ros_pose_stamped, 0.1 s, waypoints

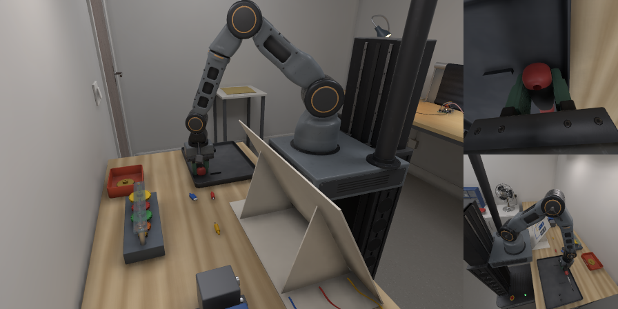R 418 -164 22, -1 -3 -100, 100 1 -1, 32. Base. Camera 566 717 498, -26 -86 -43, -96 29 -1
pose: {position: {x: 0.4185, y: -0.1635, z: 0.0217}, orientation: {x: 0.702, y: 0.712, z: -0.014, w: 0.010}}
gripper: {position: 0.0319}
base: {forward: 0.0000, left: 0.0000, turn_left: 0.000}

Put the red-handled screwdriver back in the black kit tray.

pose: {position: {x: 0.4186, y: -0.1633, z: 0.0187}, orientation: {x: 0.702, y: 0.712, z: -0.003, w: 0.002}}
gripper: {position: 0.0000}
